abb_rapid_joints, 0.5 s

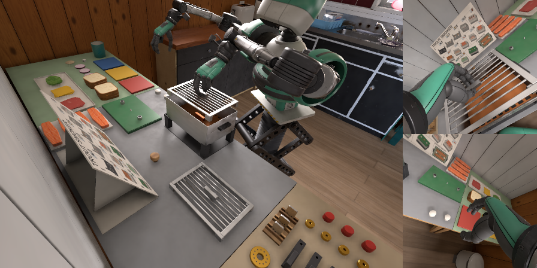R joints 91 89 -65 107 93 -70 3, 487 -399 233, 0 0 -100, 96 27 0, 54, tips 15 12 124, 24 81 126, 6 81 125, -10 40 66, -22 40 59. L joints 122 30 -94 127 74 -100 112, 412 36 220, 6 1 -100, -95 -32 -6, 8, tips 16 -36 123, 24 -60 125, 6 -57 126, -10 -43 56, -22 -42 51. Torso joints 228. Base. Camera 670 735 638, -27 -71 -65, -95 30 7
T_ROB_R: MoveAbsJ [90.7,89.2,-65.3,107.1,93.1,-69.8,3.0], vmax, fine, tool0;
T_ROB_R: g_MoveTo 53.5;
T_ROB_R: Set_thumb [15.1,12.5,124.5];
T_ROB_R: Set_index [23.7,80.7,125.6];
T_ROB_R: Set_middle [6.3,81.3,124.8];
T_ROB_R: Set_ring [-9.8,39.9,66.1];
T_ROB_R: Set_little [-21.6,39.6,59.1];
T_ROB_L: MoveAbsJ [122.4,30.4,-94.5,126.9,74.2,-99.7,112.0], vmax, fine, tool0;
T_ROB_L: g_MoveTo 7.5;
T_ROB_L: Set_thumb [15.7,-35.8,123.4];
T_ROB_L: Set_index [23.5,-59.6,124.8];
T_ROB_L: Set_middle [6.2,-57.1,125.6];
T_ROB_L: Set_ring [-10.4,-42.5,56.1];
T_ROB_L: Set_little [-21.9,-42.1,51.1];
Set_torso [228.3];
Set_base [0.0,0.0,0.0];

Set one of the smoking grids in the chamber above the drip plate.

T_ROB_R: MoveAbsJ [90.7,89.2,-65.3,107.1,93.1,-69.7,3.0], vmax, fine, tool0;
T_ROB_R: g_MoveTo 53.9;
T_ROB_R: Set_thumb [15.1,12.7,124.5];
T_ROB_R: Set_index [23.7,80.9,125.6];
T_ROB_R: Set_ring [-9.8,39.8,66.1];
T_ROB_R: Set_little [-21.4,39.6,58.8];
T_ROB_L: MoveAbsJ [121.0,31.0,-95.8,128.5,71.3,-98.1,112.5], vmax, fine, tool0;
T_ROB_L: g_MoveTo 0.0;
T_ROB_L: Set_thumb [16.2,-48.0,119.4];
T_ROB_L: Set_index [22.9,-55.4,123.5];
T_ROB_L: Set_middle [5.4,-50.0,122.6];
T_ROB_L: Set_ring [-10.6,-42.8,55.8];
T_ROB_L: Set_little [-21.3,-41.6,51.4];
Set_base [0.1,-0.1,0.0];
